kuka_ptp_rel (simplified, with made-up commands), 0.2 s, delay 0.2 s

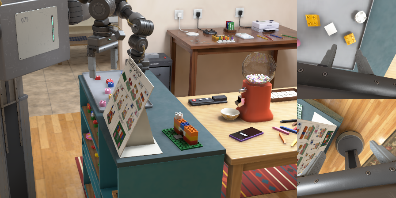R joints 141 -1 -131 108 -36 38 -161, 455 -37 363, 0 0 -100, 0 -100 0, 110. L joints 94 99 -118 124 -77 -16 69, 212 568 99, -9 9 -99, 72 70 0, 47. Torso joints 775. Base. Camera 1295 -1184 803, -47 81 -36, 86 51 2

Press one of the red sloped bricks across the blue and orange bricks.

R: PTP_REL {A1 0.05, A2 -0.01, A3 0.03, A4 0.02, A5 0.00, A6 0.03, A7 0.04}
L: PTP_REL {A1 -3.17, A2 7.31, A3 -0.34, A4 -2.52, A5 5.40, A6 1.60, A7 -11.42}
